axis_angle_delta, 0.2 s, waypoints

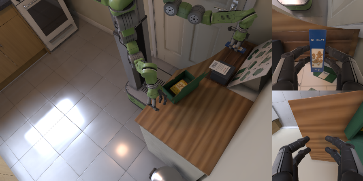R 441 -390 934, 33 -17 -93, 7 98 -16, 42, tips 18 -29 146, 18 29 147, -18 29 147, -18 -29 147. L 585 306 889, 2 0 -100, 5 100 0, 37, tips 18 26 146, 18 -27 146, -18 -27 146, -18 26 146. Base. Camera 773 -762 1962, -42 31 -85, 75 64 -14

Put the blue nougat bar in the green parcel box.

right position: -0.1 0.0 0.0; rotation: 0.83 -0.56 0.01 0.1; thumb: 0.0 0.0 0.0; index: 0.0 0.0 0.0; middle: 0.0 0.0 -0.1; ring: 0.0 0.0 0.0
left position: -2.6 -4.3 2.3; rotation: 0.07 -0.14 -0.99 13.2; gripper: 2.2; thumb: 0.0 -1.2 -0.4; index: 0.0 1.7 -0.4; middle: 0.0 1.8 -0.5; ring: 0.0 -1.7 -0.5
base: 0.0 0.0 0.0
